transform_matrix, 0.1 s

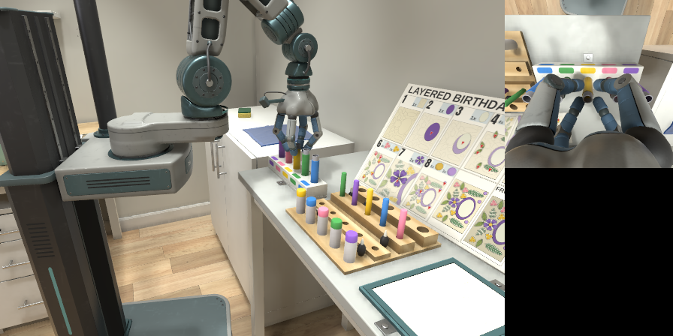R 468 50 103, 0 0 -100, 52 86 0, 29, tips 0 -24 158, 24 0 157, 0 24 157, -24 0 158. Base. Camera 255 -813 406, 9 92 -38, 99 -11 -3
matrix: -0.857 0.516 0.001 0.468 0.516 0.857 -0.002 0.050 -0.002 -0.001 -1.000 0.103; gripper: 0.029; thumb: 0.000 -0.024 0.158; index: 0.024 0.000 0.157; middle: 0.000 0.024 0.157; ring: -0.024 0.000 0.158
base: 0.000 0.000 0.000

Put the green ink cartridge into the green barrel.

matrix: -0.858 0.514 0.002 0.470 0.514 0.858 -0.002 0.046 -0.003 -0.001 -1.000 0.131; thumb: 0.000 -0.023 0.158
